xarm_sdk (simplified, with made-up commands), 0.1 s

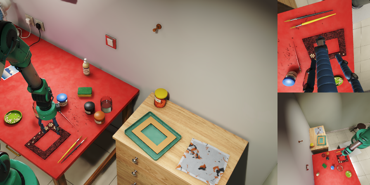R 487 129 158, 0 -1 -100, -93 -36 1, 76. Camera -252 -751 1660, 61 28 -74, 46 -89 3
arm.set_servo_cartesian([487.3, 129.1, 158.1, 179.7, -0.6, -68.8])
arm.set_gripper_position(507)

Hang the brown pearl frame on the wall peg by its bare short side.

arm.set_servo_cartesian([484.3, 136.2, 140.8, 180.1, 0.0, -68.2])
